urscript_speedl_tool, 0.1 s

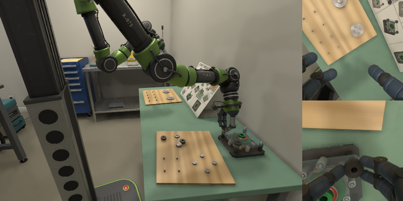R 342 436 649, 0 99 11, -10 -11 99, 19, tips 0 -18 145, 12 18 146, -12 17 147. L 61 208 1116, 16 98 9, 87 -10 -48, 57, tips 0 31 145, 12 -57 147, -12 -29 147. Base. Camera 515, -1 41 91, 100 3 0

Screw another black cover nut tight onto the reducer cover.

speedl(in_tool([0.004, 0.001, 0.002, 0.01, -0.20, 2.05]), a=5) # right
rq_move(247) # right
set_thumb([0.000, 0.000, 0.000]) # right
set_index([0.000, 0.000, 0.000]) # right
set_middle([0.000, 0.000, 0.000]) # right
speedl(in_tool([0.000, 0.000, 0.000, 0.00, 0.00, 0.00]), a=5) # left
rq_move(139) # left
set_thumb([0.000, 0.000, 0.000]) # left
set_index([0.000, 0.000, 0.000]) # left
set_middle([0.000, 0.000, 0.000]) # left
set_base([0.000, 0.000, 0.00])
